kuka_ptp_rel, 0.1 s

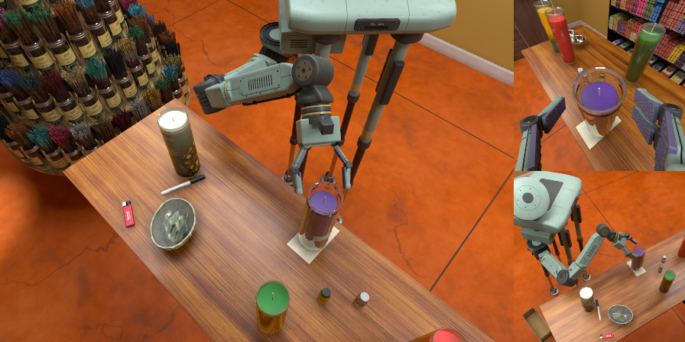R joints -50 102 -54 94 -113 90 44, 160 636 210, -9 78 -62, 99 11 0, 94. Torso joints 618. Camera 298 1026 840, 1 -57 -82, -100 0 -1

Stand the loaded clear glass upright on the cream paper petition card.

PTP_REL {A1 -0.32, A2 1.13, A3 1.68, A4 -0.92, A5 0.77, A6 1.63, A7 -0.59}
